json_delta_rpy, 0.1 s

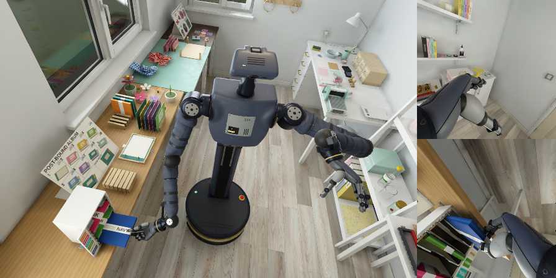R 483 -479 44, 36 -90 23, 2 -24 -97, 10, tips 15 34 125, 23 60 125, 6 58 125, -10 43 56, -22 42 51. L 493 330 596, 78 -23 -58, -41 -89 -20, 96, tips 15 12 123, 21 -106 124, 4 -106 125, -13 -107 122, -28 -104 102. Base. Camera 905 -128 1263, -68 -1 -74, -9 99 8

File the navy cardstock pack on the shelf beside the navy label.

{"right": {"position": {"x": -1.0, "y": -4.3, "z": -0.5}, "rotation": {"roll": 2.8, "pitch": -0.3, "yaw": 0.4}, "grip": 0.00}}
